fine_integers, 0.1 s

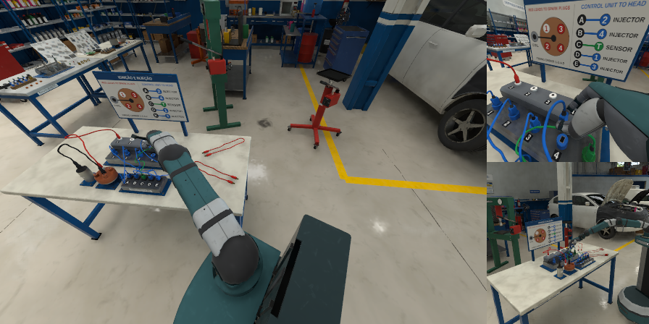R 852 -301 956, 55 27 -79, 48 -87 4, 5, tips 17 34 124, 16 62 126, 7 45 62. Base. Head -61 46. Camera -21 103 1626, 34 -60 -72, -87 -49 0
85223,-30129,95609,-27666,-7346,-9502,479,1714,3354,12407,1554,6162,12568,659,4504,6207,0,0,0,-10569,8054

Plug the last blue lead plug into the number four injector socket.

85583,-30798,94684,-27980,-8139,-9600,0,1789,4365,12105,1731,4984,12225,655,4513,6211,5,0,0,-10574,8054
